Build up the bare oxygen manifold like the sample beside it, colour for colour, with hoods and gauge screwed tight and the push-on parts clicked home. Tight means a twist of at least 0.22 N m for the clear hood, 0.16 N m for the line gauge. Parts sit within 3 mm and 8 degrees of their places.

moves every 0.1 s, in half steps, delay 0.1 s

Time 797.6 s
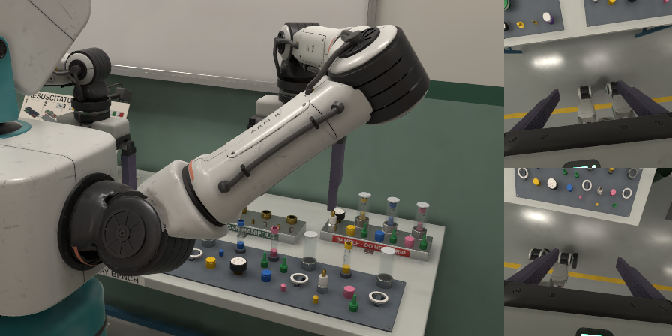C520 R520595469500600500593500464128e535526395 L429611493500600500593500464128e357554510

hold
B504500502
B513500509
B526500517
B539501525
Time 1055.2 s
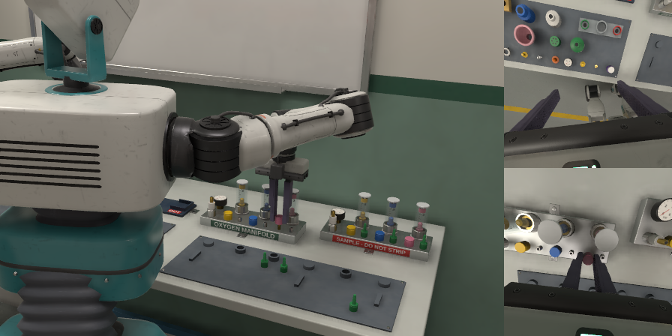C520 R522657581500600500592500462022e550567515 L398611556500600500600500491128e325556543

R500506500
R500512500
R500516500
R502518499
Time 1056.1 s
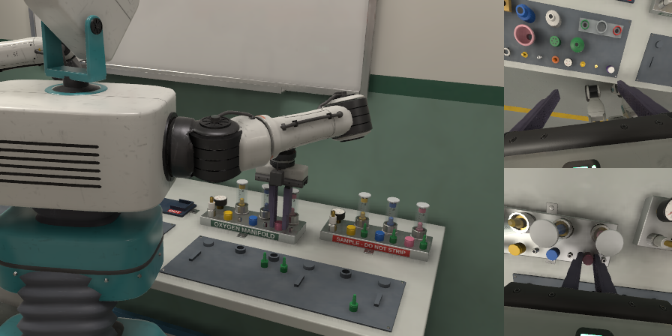C520 R522661581500600500592500462022e549569516 L398611556500600500600500491128e325556543

R500520500
R500528500
R500536500
hold
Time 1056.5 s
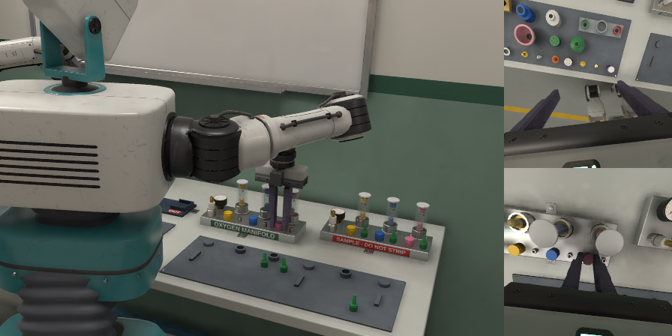C520 R522662581500600500592500462022e549569516 L398610556500600501600500491128e325556543

hold
hold
hold
R500522500e498498501
R500510500
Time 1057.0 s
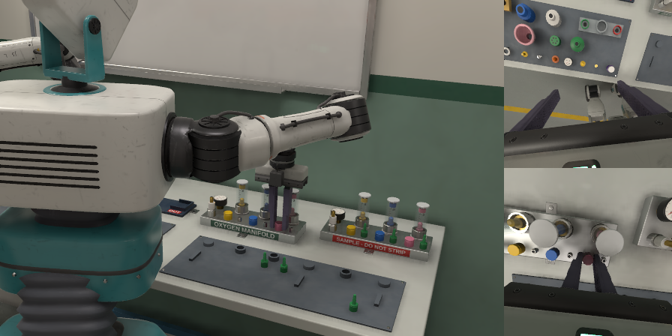C520 R522662581500600500592500462022e549569516 L398611556500600501600500491128e325557543

R500502500
R500496500
R500494500
hold
hold
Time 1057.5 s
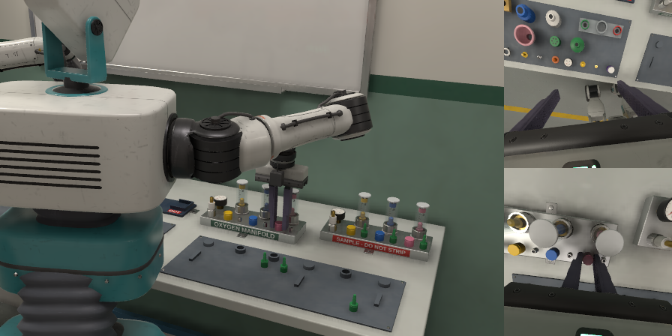C520 R522662581500600500592500462022e549568516 L398611556500600500600500491128e325557543

R500494500500500500510
R500494500500500500507
hold
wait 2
R499498498
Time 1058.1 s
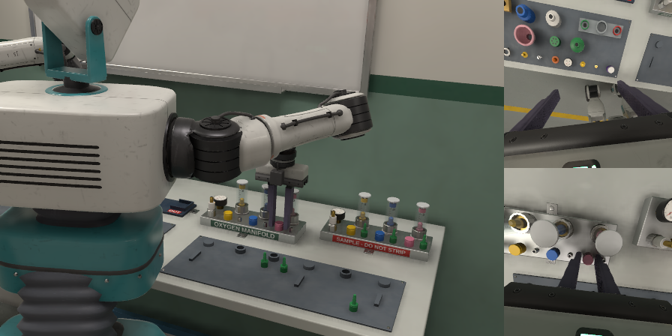C520 R522661581500600500592500462029e549568516 L398611556500600500600500491128e325557543

hold
hold
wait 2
R500478496
R496454488
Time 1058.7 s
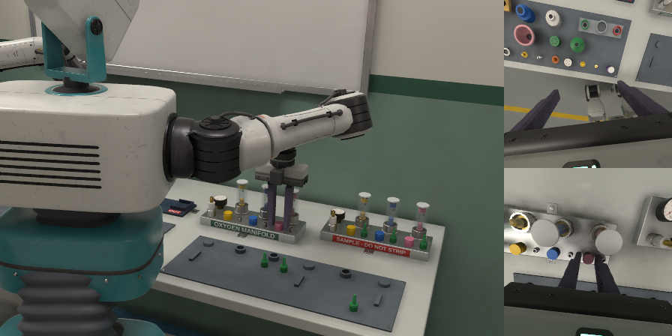C520 R522660580500600500592500462029e550567515 L398611556500600500600500491128e325557543

R490454467
R487470442
R481484420
R475492405
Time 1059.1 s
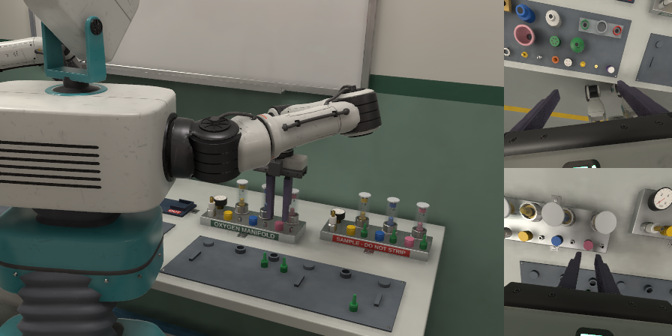C520 R520652573500600500592500462029e553564509 L398611556500600500600500491128e325557543

R474494399
R476496398e527504433
R479504412
R481512431
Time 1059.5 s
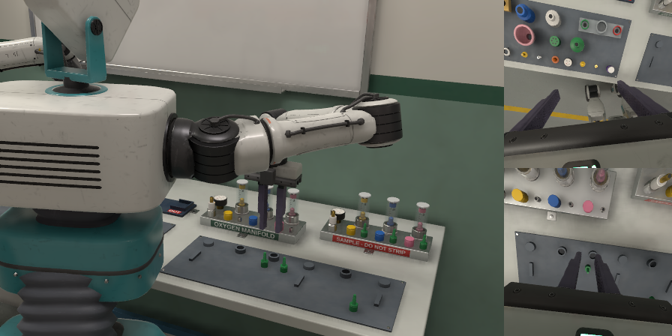C520 R514651549500600501592500462029e561566492 L398611556500600500600500491128e325557543

R488522454
R495526476
R498518492
R499506498
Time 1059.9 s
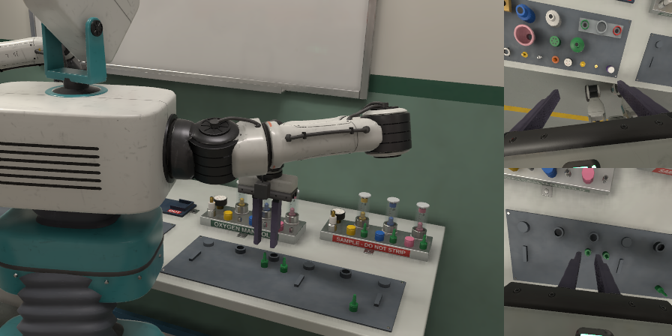C520 R512655541500600500592500462029e562568489 L398611556500600500600500491128e325557543

hold
hold
R500518500
R500534500
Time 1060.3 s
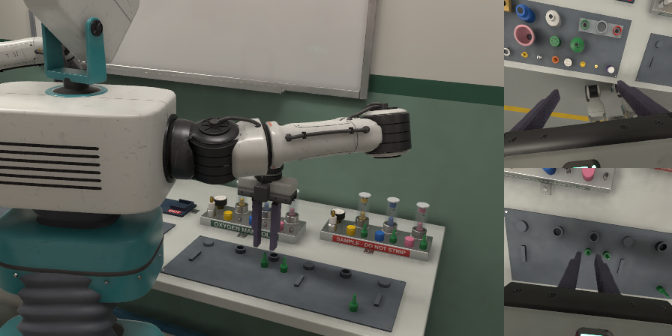C520 R512656541500600500592500462029e562568489 L398611556500600500600500491128e326557543

R501536502
R500530500
R500520500
hold
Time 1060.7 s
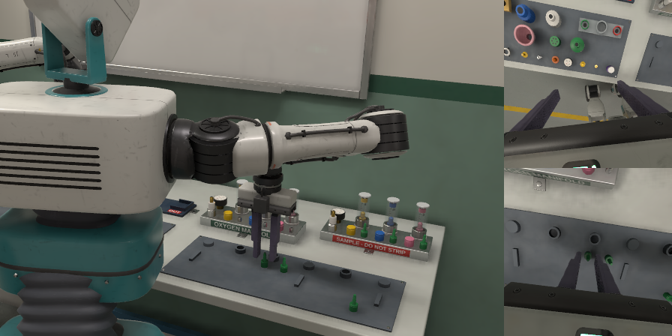C520 R512663541500600499592500462029e562570491 L398611556500600500600500491128e326557543

R501502502
R500500500500500500470
hold
hold
hold
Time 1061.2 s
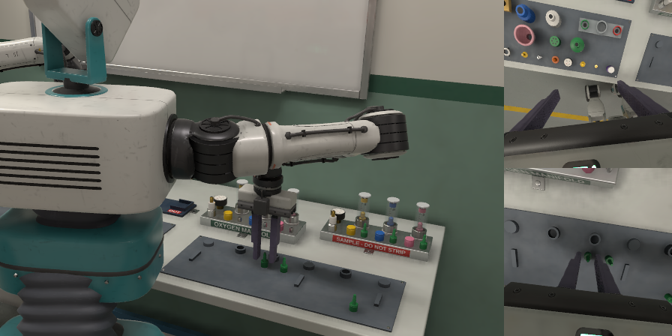C520 R512664541500600500592500462021e562570491 L398611556500600500600500491128e326557543

hold
hold
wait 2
R496480511
R492462524
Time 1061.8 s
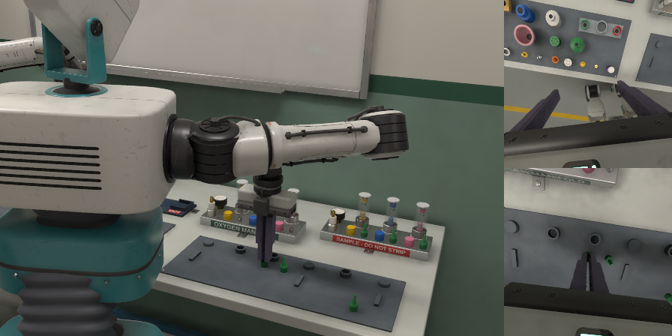C520 R512663541500600499592500462006e562570491 L398611556500600500600500491128e326557543

R483462551e486476543
R477472574e472474570
R470478588e463476579
R468480594
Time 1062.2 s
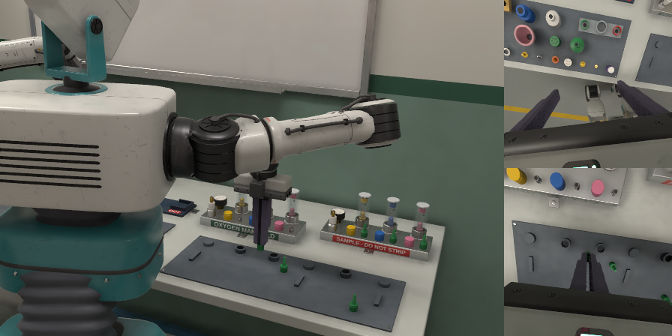C520 R509656551500600499592500462006e558566500 L398611556500600501600500491128e325556543

R468480597
R469482596
R469482596
R471484590
